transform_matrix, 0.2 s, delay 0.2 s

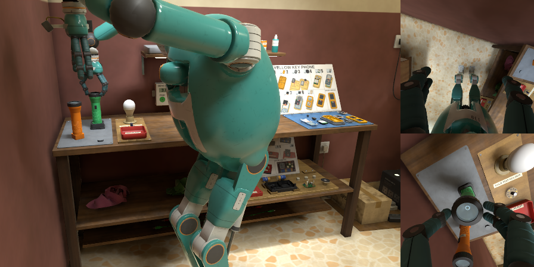R 287 -607 897, 1 -1 -100, -82 58 -1, 58, tips 0 -38 146, 12 37 146, -12 37 147. L 440 11 1089, 0 0 -100, 0 -100 0, 126, tips 0 75 145, 12 -74 147, -12 -74 147. Base. Camera 592 979 1221, -46 -83 -32, -88 48 2
right matrix: -0.578 -0.816 0.012 0.287 -0.816 0.578 -0.006 -0.607 -0.002 -0.013 -1.000 0.897; gripper: 0.058; thumb: 0.000 -0.038 0.146; index: 0.012 0.037 0.146; middle: -0.012 0.037 0.147
left matrix: 1.000 0.002 0.001 0.440 0.002 -1.000 0.001 0.011 0.001 -0.001 -1.000 1.089; gripper: 0.126; thumb: 0.000 0.075 0.145; index: 0.012 -0.074 0.147; middle: -0.012 -0.074 0.147
base: 0.000 0.000 0.000

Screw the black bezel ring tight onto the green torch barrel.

right matrix: -0.411 -0.912 0.014 0.287 -0.912 0.411 -0.001 -0.608 -0.005 -0.013 -1.000 0.897; gripper: 0.057; thumb: 0.000 -0.036 0.146; index: 0.012 0.035 0.146; middle: -0.012 0.035 0.147
left matrix: 1.000 0.002 0.001 0.439 0.002 -1.000 0.001 0.011 0.001 -0.001 -1.000 1.089
